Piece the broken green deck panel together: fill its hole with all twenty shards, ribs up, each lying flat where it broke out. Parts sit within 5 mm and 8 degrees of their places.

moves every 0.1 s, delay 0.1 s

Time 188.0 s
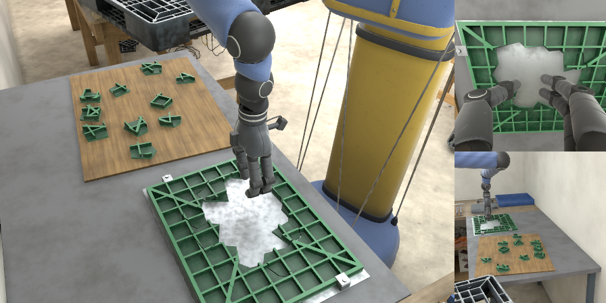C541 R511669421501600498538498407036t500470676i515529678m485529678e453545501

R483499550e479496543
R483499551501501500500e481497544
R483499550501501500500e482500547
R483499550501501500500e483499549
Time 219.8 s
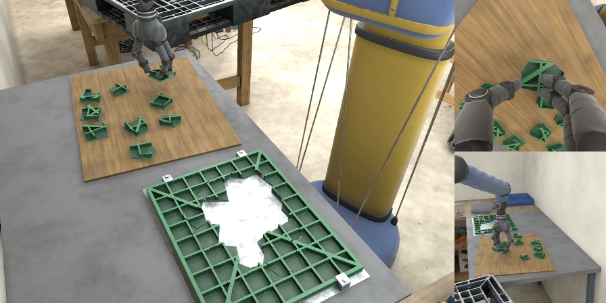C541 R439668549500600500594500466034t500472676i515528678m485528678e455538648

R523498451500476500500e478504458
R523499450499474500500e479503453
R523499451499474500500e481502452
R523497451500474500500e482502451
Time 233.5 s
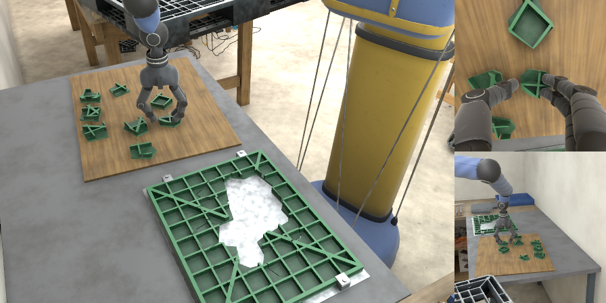C541 R450682504500600500599500517044t500466677i515532678m485532678e436547599

Ri500501500
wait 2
Rt500506500i500496501m500496501
hold
Ri500496500m500495500
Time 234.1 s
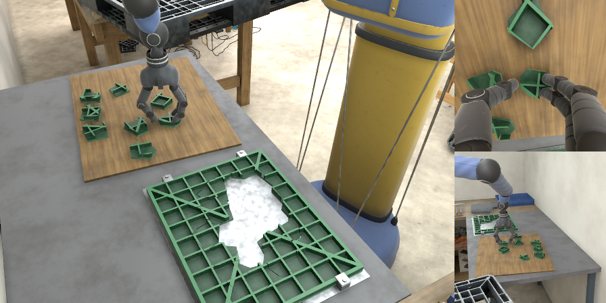C541 R450682504500600500599500517043t500467677i515532678m485532678e436547599

R501500500t500501500i500494500m500494500
Ri500494500m500494500
Rm500495500
Rt500504499i500499500m500499500
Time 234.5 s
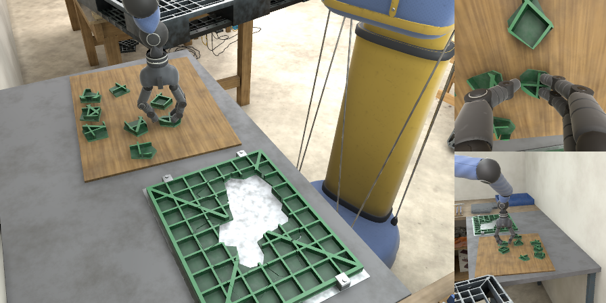C541 R450682504500600500599500517035t500469677i515527678m485527678e436547599

Rt500509498i500498499m500498499
Rt500513496i500496498m500495498
Ri500494498m500493498
R502499501t500512497i500492498m500492498
R502497501t500511497
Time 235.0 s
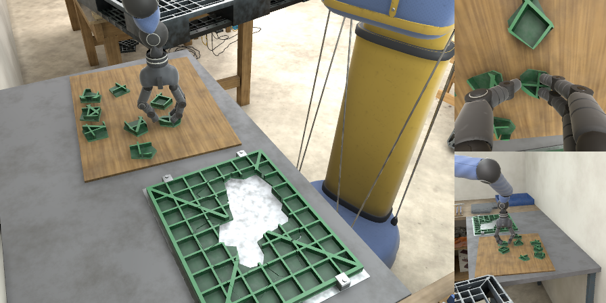C541 R450682504500600500599500517033t500471677i515527678m485526678e436547599

R501494500
R501490499t500507498i500494498m500494498
R502487500
R502485500
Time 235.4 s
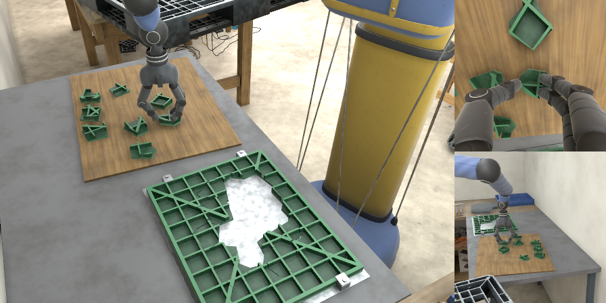C541 R450680504500600500599500517033t500471677i515527678m485526678e436547600

R501486500
R501487500
R502491500
R502495499
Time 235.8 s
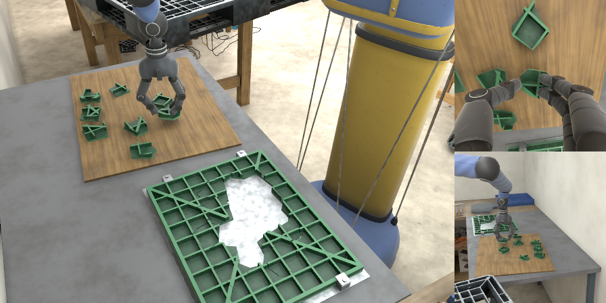C541 R450674504500600500599500517033t500471677i515527678m485526678e437545601

R501498500
hold
hold
hold
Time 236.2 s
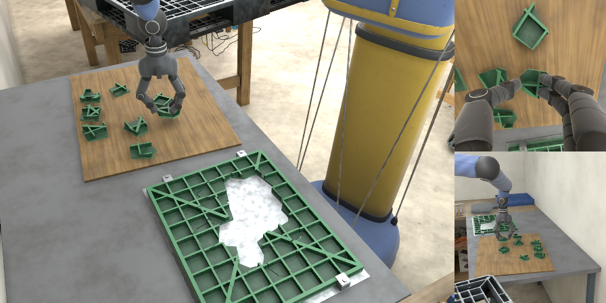C541 R450674504500600500599500517033t500471677i515527678m485526678e437544601

R503492496500501500500e499495496
R506486491500503500500
R511486481500504500500
R516490471500506500500
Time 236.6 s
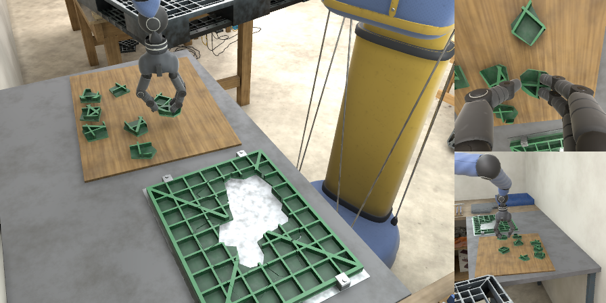C541 R452670501500600500599500514033t500471677i515527678m485526678e436542599

R520494462501509500500
R524497455501511500500e495504451
R525498453500512500500t500509497i500493498e497504451
R526498452499513500500t500510497i500492498m500493498e500506449
